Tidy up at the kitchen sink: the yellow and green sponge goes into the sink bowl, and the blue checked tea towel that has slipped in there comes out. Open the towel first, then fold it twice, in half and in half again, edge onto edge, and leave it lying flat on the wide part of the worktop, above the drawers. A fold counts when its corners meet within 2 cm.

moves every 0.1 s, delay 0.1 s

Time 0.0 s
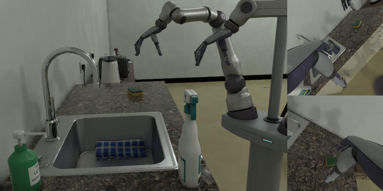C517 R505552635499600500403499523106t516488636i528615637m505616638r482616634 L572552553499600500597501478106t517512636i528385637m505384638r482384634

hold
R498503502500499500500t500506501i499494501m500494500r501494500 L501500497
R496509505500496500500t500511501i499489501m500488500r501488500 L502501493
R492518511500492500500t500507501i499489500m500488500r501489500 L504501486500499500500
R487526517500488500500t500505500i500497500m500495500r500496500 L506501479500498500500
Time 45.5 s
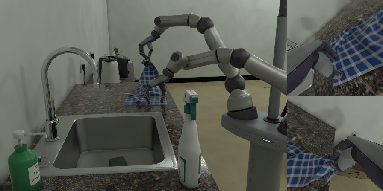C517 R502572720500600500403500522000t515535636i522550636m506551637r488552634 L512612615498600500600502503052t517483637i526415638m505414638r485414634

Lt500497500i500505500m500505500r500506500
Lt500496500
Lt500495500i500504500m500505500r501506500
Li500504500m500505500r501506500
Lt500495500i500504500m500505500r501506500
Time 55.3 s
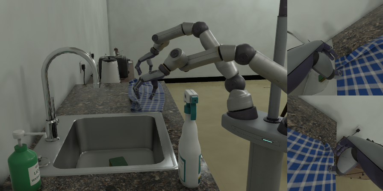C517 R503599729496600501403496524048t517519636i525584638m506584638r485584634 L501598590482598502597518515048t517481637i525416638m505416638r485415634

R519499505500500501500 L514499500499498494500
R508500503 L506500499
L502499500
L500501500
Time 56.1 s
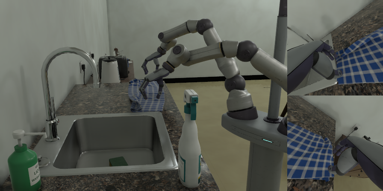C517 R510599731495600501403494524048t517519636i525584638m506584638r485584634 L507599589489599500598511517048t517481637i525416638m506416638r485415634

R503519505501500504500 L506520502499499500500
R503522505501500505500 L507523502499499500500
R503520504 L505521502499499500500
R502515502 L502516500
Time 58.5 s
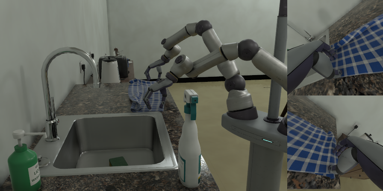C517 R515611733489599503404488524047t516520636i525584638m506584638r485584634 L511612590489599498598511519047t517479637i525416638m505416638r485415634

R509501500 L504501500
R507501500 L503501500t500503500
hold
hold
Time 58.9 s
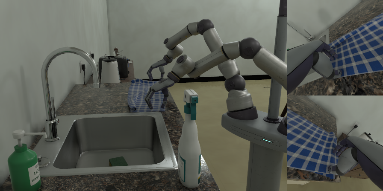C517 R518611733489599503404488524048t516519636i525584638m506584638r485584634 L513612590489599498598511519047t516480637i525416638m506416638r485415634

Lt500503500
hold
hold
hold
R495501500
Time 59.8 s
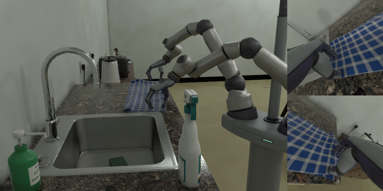C517 R515611732489599503404488524051t516516637i525584638m506584638r485584634 L513612590490599498598511519048t516481637i525416638m505416638r485415634

R482502498r500498500
R482503497t501508499i500498500m500498500r500495500
R483502498t501512498i500495499m500497499 Lt501503500
R487499498t501513498i500494499m500496499r500496500
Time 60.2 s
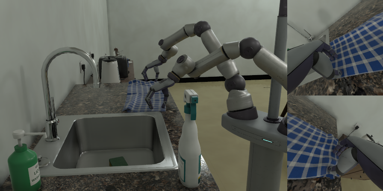C517 R507611731489599503403489524046t516520637i525583638m506583638r486581634 L513612590490599498598511519048t516481637i525416638m505416638r485415634

R492496501t500496500i500502500m500502500r500504500
R496493509i500504501
R496494517
R496496521t500497501
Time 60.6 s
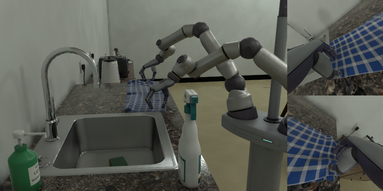C517 R504610733489599503404488524044t517522636i525582637m505583637r485583634 L513612590490599498598511519049t516481637i525416638m506416638r485415634

R497499519
R498499511 Lt501501501
hold
hold
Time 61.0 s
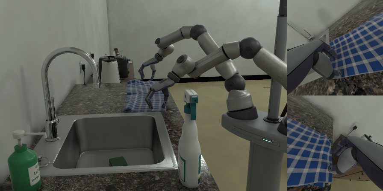C517 R503609740489599503404488524048t517519637i525584638m506584638r485584634 L513612590490599498598511519049t516481637i525416638m505416638r485415634

hold
R505500502
R511501504 Lt501502500
R512503505
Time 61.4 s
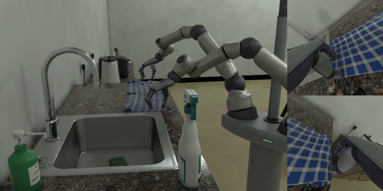C517 R505609741488599503404488524048t517519637i525584638m506584638r485584634 L513611590490599498598510519048t516481637i525416638m505416638r485415634

R508506504 Lt501501499
R504507502
R502507500
R504504500 L501501500
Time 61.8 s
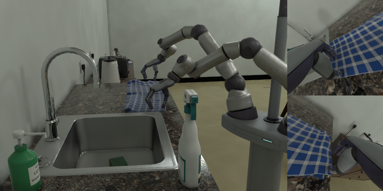C517 R508612742488599503404488524048t517519637i525584638m506584638r485584634 L513612590490599498598510519048t517481636i525416638m505416638r485415634

R507501500 L502501500
R511501500 L502501500
R512501500 L503501501
R512501500 L504501501t500502501
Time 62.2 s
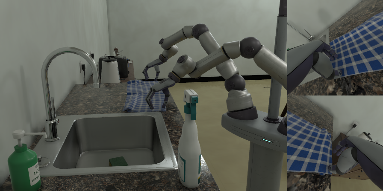C517 R511612742489599503404488524047t517520637i525584638m505584638r485584634 L514612590490599498598511519048t517480636i525416638m505416638r485415634

R512501500t499498499 L503501500
R513501500 L503501500
R512500500 L503501500
R510500500 L503501501
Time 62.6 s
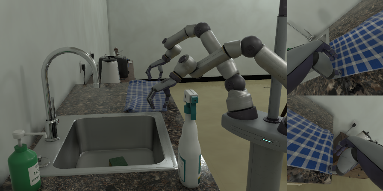C517 R517612742489599503404488524048t516519636i525584638m505584638r485584634 L516612590490599498598511519047t517480637i525416638m506416638r485415634

R508500500 L502501501t500503501
Rt500500501 L501501500
hold
Lt499504500
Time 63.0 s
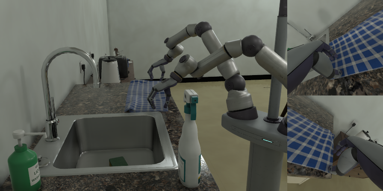C517 R519612742489599503404488524048t516519637i525584638m505584638r485584634 L516612590490599498598511519047t517480637i525416638m506416638r485415634

hold
R500501500
hold
R500500500 L500501500
R500496500t501500500 L500499500
R500492498 L501496500
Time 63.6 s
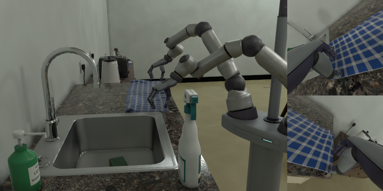C517 R519611742489599503404488524048t516519637i525584638m505584638r485584634 L516612590490599498598510519049t517482637i525416638m505416638r485415634

R499493493500501498500 L503496500t500501500
R498498486499502496500 L504498501t500499500
R498501483499503495500 L503503501t500498500
R499502485499502496500 L501505500
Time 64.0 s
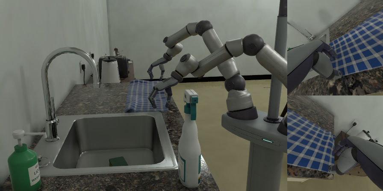C517 R519610738492600502404492526048t517519637i525584638m505584638r485584634 L517611590489599498598511519050t516483637i525416638m506416638r485415634

R499501490499501497500t499500500 L501504499
L503502500t500499500
L506502500
L509502501
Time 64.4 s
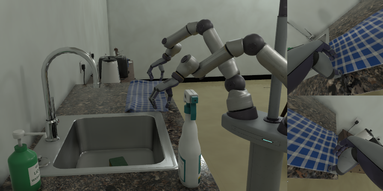C517 R519610734496600501404496527048t516519637i525584638m505584638r485584634 L519612591489599498598511519047t517479637i525416638m505416638r485415634

L511501500t500501500
L511501500
L509501500t500502499
L508501501t500503500
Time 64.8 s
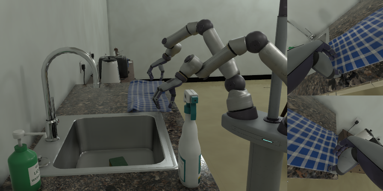C517 R519610734496600501404496527048t516519637i525584638m505584638r485584634 L523612591489599498598511519046t517479637i525416638m506416638r485415634

Lt499504500
hold
L500501500
hold
Lt500503500
L500500500
R499501500 L500496499
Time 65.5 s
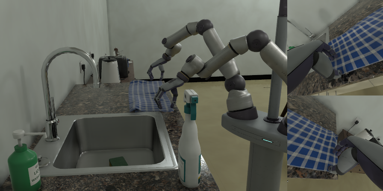C517 R519610734496600501404496527048t516519637i525584638m506584638r485584634 L524612591489599498598511519048t516481636i525416638m505416638r485415634

R498502500 L498493497
R497502499 L493492489499500502500t500500501
L489494480499500503500t500498500
R499501500 L487496474500500504500
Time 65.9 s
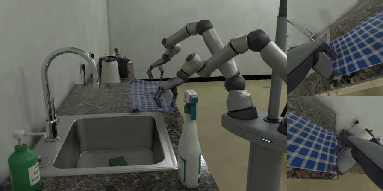C517 R518611734496600501404496527048t516519637i525584638m506584638r485584634 L523610589489599497597512519050t516483637i525416638m506416638r485415634

R500502500 L486499474500500504500
R500504500 L489503480499500503500
R500505500 L494507490
R500506501 L498508496500500501500
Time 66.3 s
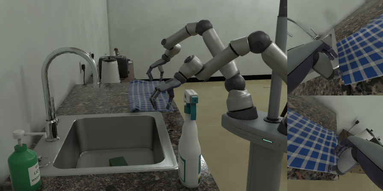C517 R518612734496600501404496527048t516519637i525584638m505584638r485584634 L517610578483599497597517519048t516481636i525416638m506416638r485415634

R500506500 L499507498
R501506500
L500503501
R500506500 Lt500500501
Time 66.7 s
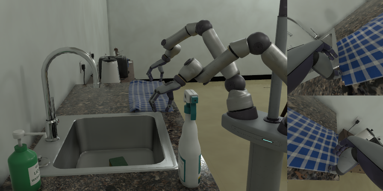C517 R518612734496600501404496528048t517520637i525584638m505584638r485584634 L517611577483598497597517519048t516481636i525416638m505416638r485415634

Rt500499500
hold
R499505499t499499500 Lt501501500
Lt501501500
R500504499
R500504500
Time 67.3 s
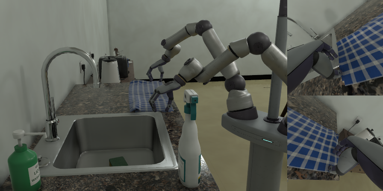C517 R518612734497600501404497528048t517519636i525584638m506584638r485584634 L517611577483598497597517519048t516480637i525416638m505416638r485415634

hold
Rt499498501
L500502501
L500499501t501502500
L500496501
L502493506500499499500
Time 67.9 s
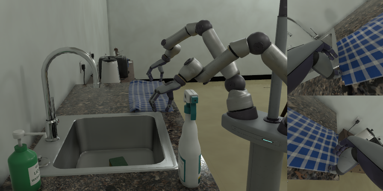C517 R518612734497600501404496528048t517519637i525584638m506584638r485584634 L517611577483599497597517519048t516480637i525416638m506416638r485415634

R500505499500500502500 L505492512500497497500t500499500
L508495519501496495500
R501505499501500502500 L510500523502496494500
L510503522501496494500
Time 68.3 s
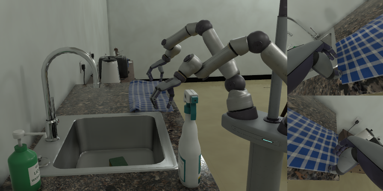C517 R518612734496600501404495528048t516519637i525584638m506584638r485584634 L519609582487599497597513523048t517481637i525416638m505416638r485415634

R501505499500500502500t499498500 L509504518501496495500
L505506510
R500506499 L501508503500499499500
L500509500
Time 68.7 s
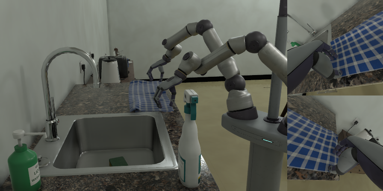C517 R518612734494600502404494528047t516520637i525584638m505584638r485584634 L523611590494600499596506528048t517481637i525416638m506416638r485415634

L500506501
L500504500
hold
hold
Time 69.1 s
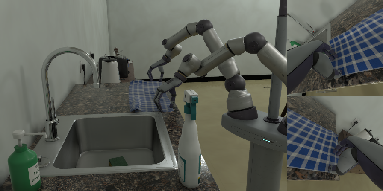C517 R518612734494600502404494528048t516520637i525584638m505584638r485584634 L523612590495600499596506528047t517480637i525416638m506416638r485415634

R500505499499499498500 Lt500501500
R500505499499499496500t500497500
hold
Lt500501501
